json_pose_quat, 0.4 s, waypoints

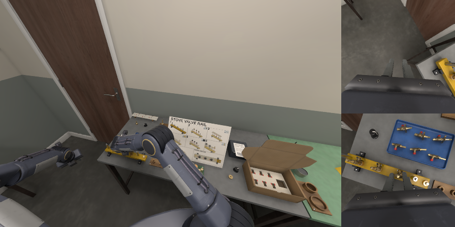R 574 161 94, 42 -3 -91, -8 -100 0, 24. L 570 495 93, 39 21 -90, 50 -87 1, 24. Base. Head -13 39. Camera 58 -16 798, 76 -18 -63, -22 -97 0
{"right": {"position": [0.574, 0.161, 0.094], "rotation": [0.008, 0.975, -0.039, 0.218], "gripper": 0.024}, "left": {"position": [0.570, 0.495, 0.093], "rotation": [0.055, -0.941, -0.251, -0.221], "gripper": 0.024}, "base": [0.000, 0.000, 0.000], "head": [-0.225, 0.673]}

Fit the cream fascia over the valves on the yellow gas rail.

{"right": {"position": [0.573, 0.160, 0.095], "rotation": [0.008, 0.975, -0.040, 0.217]}, "left": {"position": [0.568, 0.493, 0.094], "rotation": [0.055, -0.942, -0.249, -0.219]}}
